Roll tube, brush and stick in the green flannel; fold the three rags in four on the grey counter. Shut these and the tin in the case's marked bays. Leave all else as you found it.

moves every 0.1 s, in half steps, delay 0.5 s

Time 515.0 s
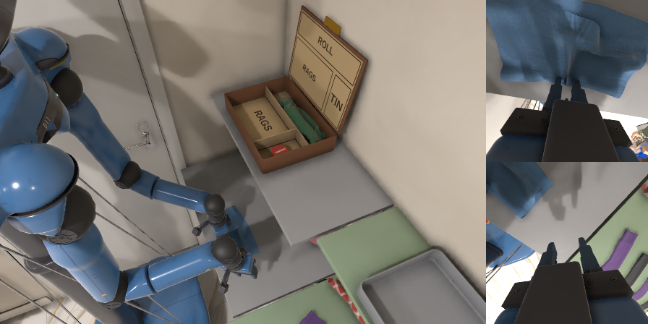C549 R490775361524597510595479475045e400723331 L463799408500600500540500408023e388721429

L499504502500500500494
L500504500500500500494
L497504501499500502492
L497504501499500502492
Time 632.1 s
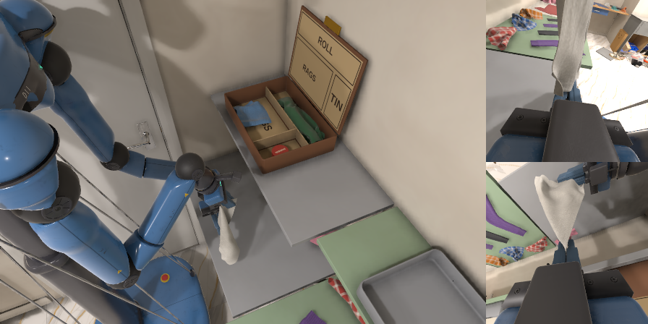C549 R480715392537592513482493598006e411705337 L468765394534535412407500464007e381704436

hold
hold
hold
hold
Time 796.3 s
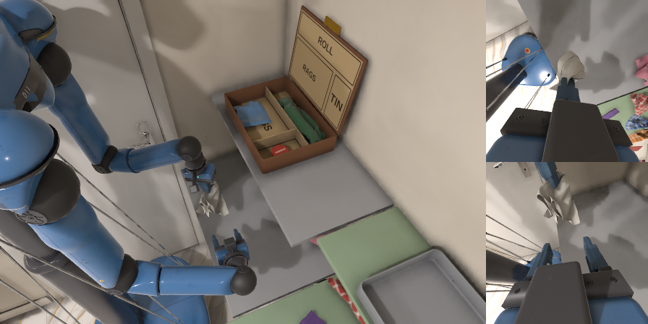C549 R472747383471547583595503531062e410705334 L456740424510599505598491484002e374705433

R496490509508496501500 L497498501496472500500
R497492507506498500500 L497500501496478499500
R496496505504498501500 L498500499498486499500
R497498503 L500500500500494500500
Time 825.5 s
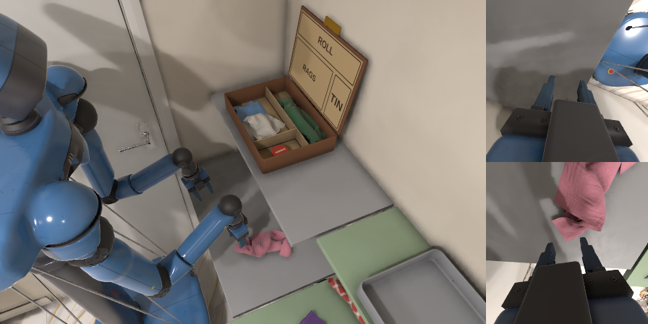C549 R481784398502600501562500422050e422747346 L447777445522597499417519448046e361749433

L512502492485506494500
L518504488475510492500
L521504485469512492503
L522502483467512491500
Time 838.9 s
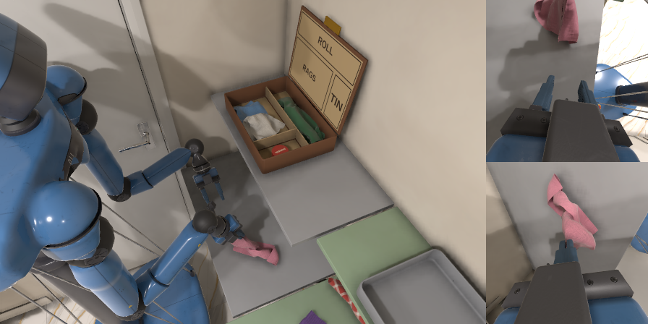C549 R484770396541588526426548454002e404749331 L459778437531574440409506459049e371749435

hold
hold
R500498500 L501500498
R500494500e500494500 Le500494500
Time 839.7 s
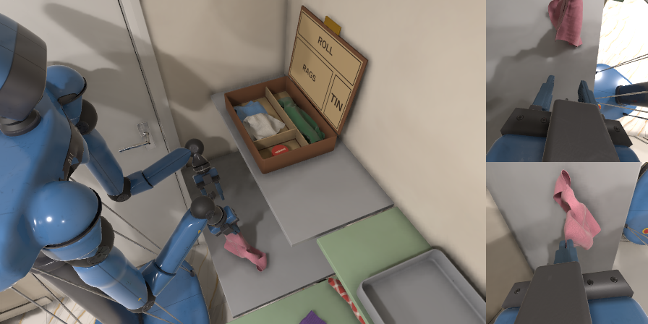C549 R480766398537591518418541460002e410749336 L459778436531574440409506459049e371749435

R500472500e502472501 Le498472499
R500468500e500468500 Le498468499
R500466500e500464500 Le498464499
R500462500e500460500 Le500462500
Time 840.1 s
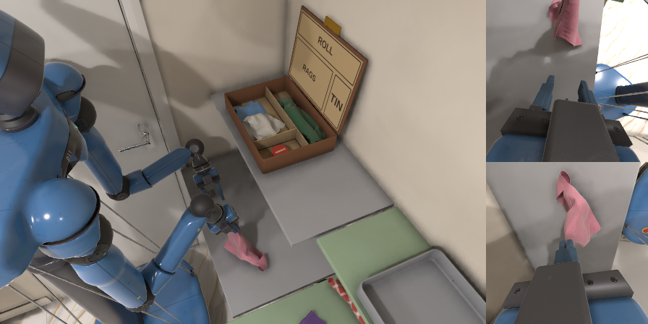C549 R480763398537591518418541460002e410747336 L459778436531574440409505459049e370747435

R500460500e500460500 Le500460500
R500458500e500460500 Le502460501
R498458499e502460501 Le502460501
R498456499e501460503 Le504460501
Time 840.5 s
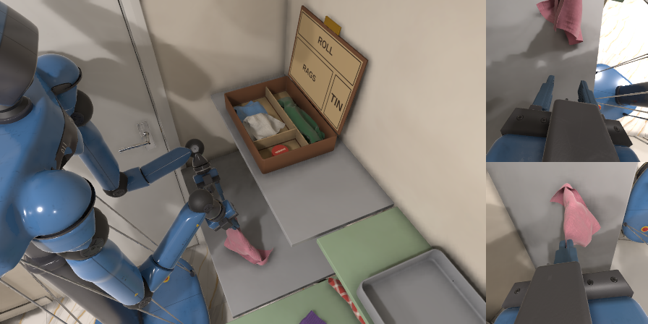C549 R480756398537591518418541460002e410741336 L459778436531574440409505459049e370741435

R500456500e501460503 Le506460502
R500458500e501460503 Le506460502
R500458500e501460503 Le506460502
R500458500e502460501 Le507460503
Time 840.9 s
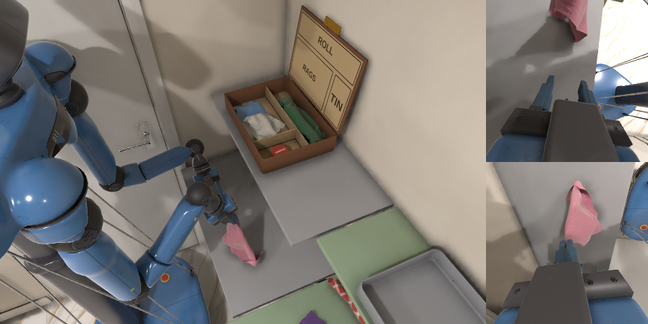C549 R480747398537591518418541460002e410732336 L459778436531574440409505459049e369732435

R500460500e500460500 Le509460505
R500464500e500460500 L500500500502500501500e509460505
R500466500e498460499 Le510460506
R498468499e497460497 L500498500e510460506
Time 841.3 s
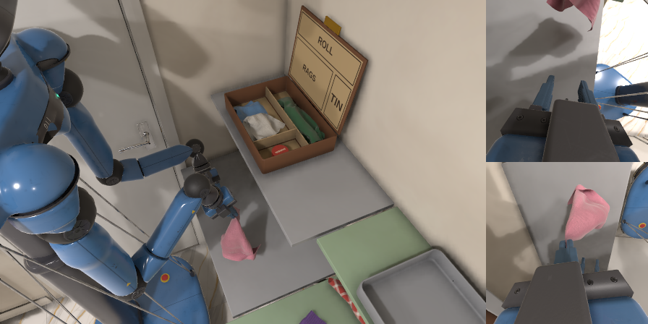C549 R480738398537591518418541460002e410723336 L459779436531574440409505459049e370723435

R498472499e499466497 L500498500500500500500e509466505
R500476500e500476500 Le507474505
R500480500e502482501 Le506482502
R500484500e502486501 L499498502e504486501
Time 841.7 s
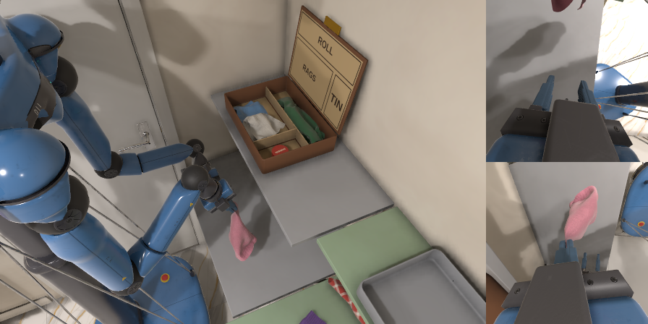C549 R480729398537591518418541460002e410715336 L459779436531574441409505459049e372715436

R500488500e502490501 Le502490501
Re502494501
hold
hold
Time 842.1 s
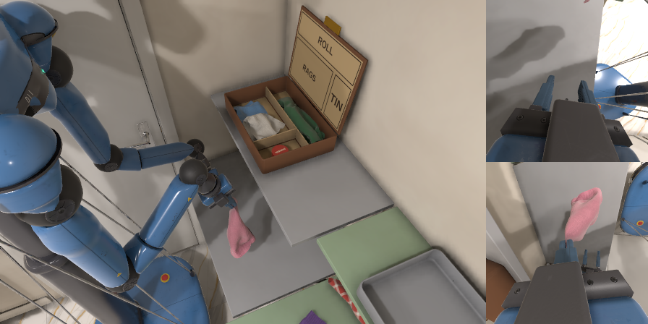C549 R480723398537591518418541460002e410707336 L459779436531574440409505460049e374707437

hold
hold
R500498500
hold
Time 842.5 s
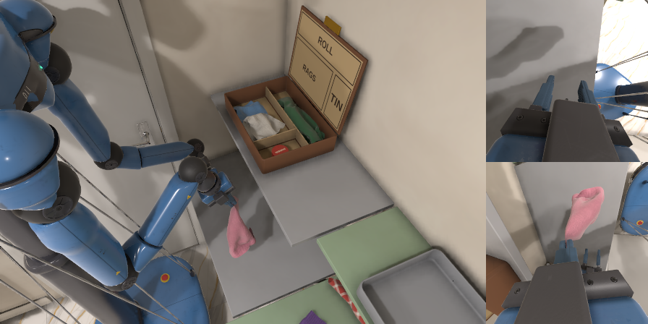C549 R480721398537591518418541460002e410705336 L459779436531574441409505460049e375705437

hold
hold
hold
hold
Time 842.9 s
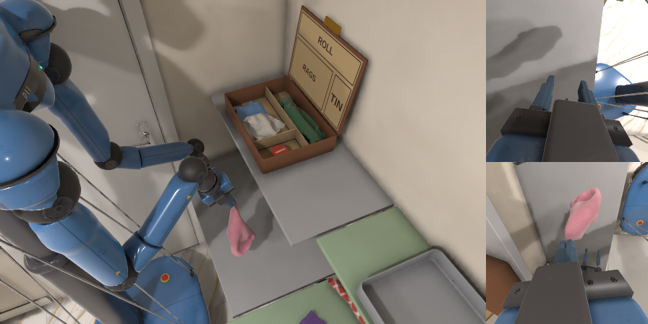C549 R480722398537591518418541460002e410705336 L459778436531574441409505460049e375705437

hold
hold
hold
hold
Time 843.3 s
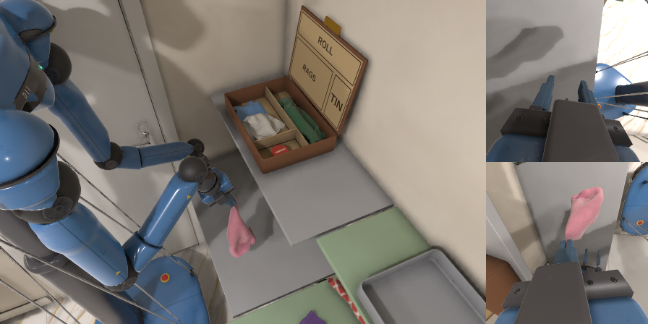C549 R480721398537591518418541460002e410705336 L459778436531574441409505460049e375705437

hold
hold
hold
hold
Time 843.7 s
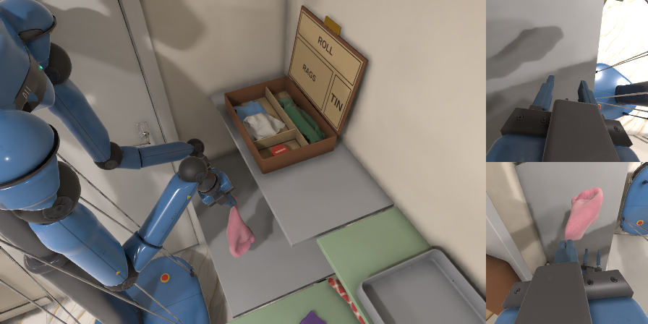C549 R480721398537591518418541460002e410705336 L459778436531574441409505460049e375705437

hold
hold
hold
hold
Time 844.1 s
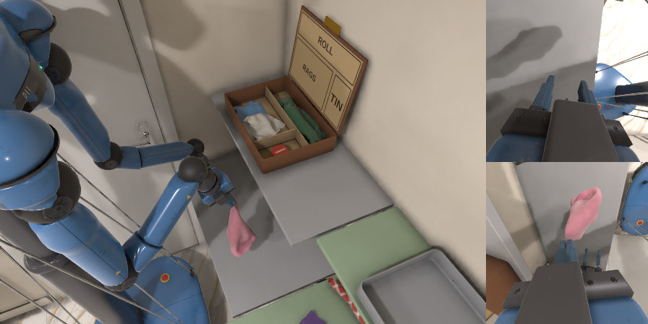C549 R480721398537591518418541460002e410705336 L459778436531574441409505460049e375705437

hold
hold
hold
hold
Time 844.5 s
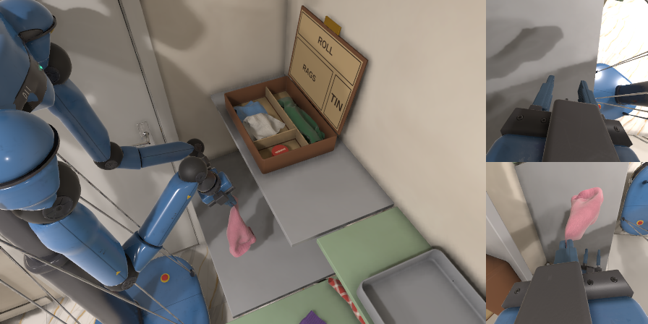C549 R480721398537591518418541460002e410705336 L459778436531574441409505460049e375705437

hold
hold
hold
hold
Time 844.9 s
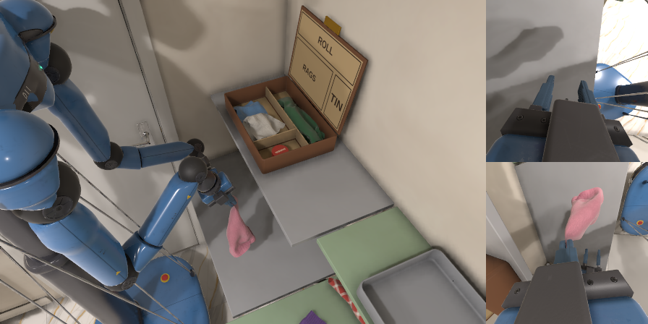C549 R480721398537591518418541460002e410705336 L459778436531574441409505460049e375705437

L505486498493500497500
L510472497486502497497
L513460499479504494500
L518450498473504492500
L520446499471502491500
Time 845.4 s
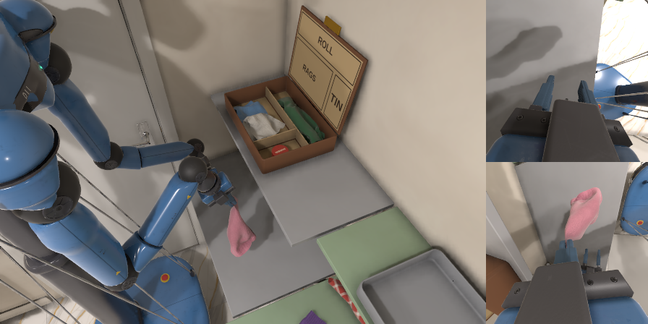C549 R480721398537591518418541460002e410705336 L459778436531574441409505460049e375705437

L519446501471502491497
L517446500471504491500
L518446498473504492500
L516450498475504492500
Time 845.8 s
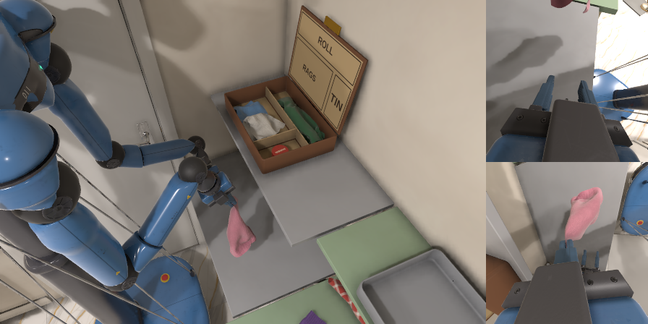C549 R480721398537591518418541460002e410705336 L460773436532567433408504460046e377705439

L513458499477504493500
L510468502482502495500
L508478501489500496497
L503488499
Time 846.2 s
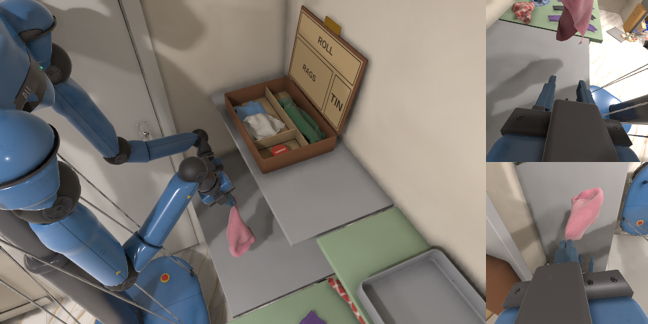C549 R480721398537591518418541460002e410705336 L465761436534549420408502462043e382704443

hold
hold
hold
hold
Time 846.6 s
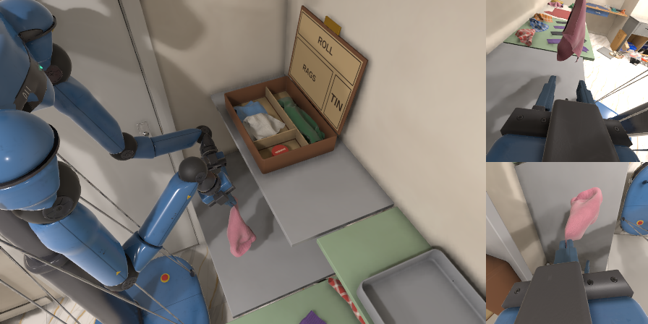C549 R480721398537591518418541460002e410705336 L468752436534533412407500464043e386703446

hold
hold
hold
L497486492496494499500
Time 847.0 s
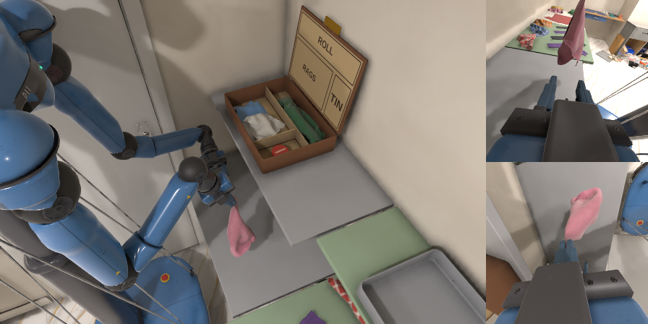C549 R480721398537591518418541460002e410705336 L468750436535531411407500464040e386703446

L495468485494486498500
L497458475491480495500
L502452468490474494500
L507458466488472493500
L513466466488472493500
